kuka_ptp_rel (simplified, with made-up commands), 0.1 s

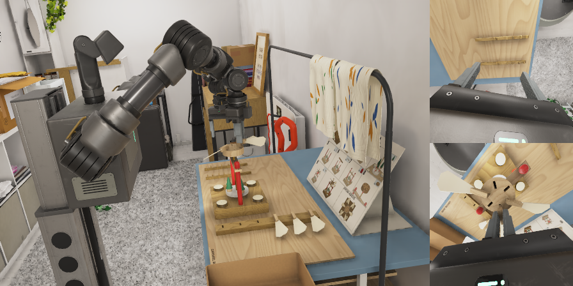R joints 132 -11 -121 85 -52 44 -141, 496 51 1006, 0 0 -100, 49 87 0, 9. L joints 132 46 -136 116 -66 20 46, 467 367 931, 0 0 -100, -96 28 0, 88. Torso joints 632. Base. Camera 349 -1137 1407, 5 95 -32, 99 -8 -11

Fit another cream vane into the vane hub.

R: PTP_REL {A1 -0.20, A2 0.03, A3 0.09, A4 0.33, A5 0.06, A6 -0.40, A7 0.26}
R: GRIP(0.0)
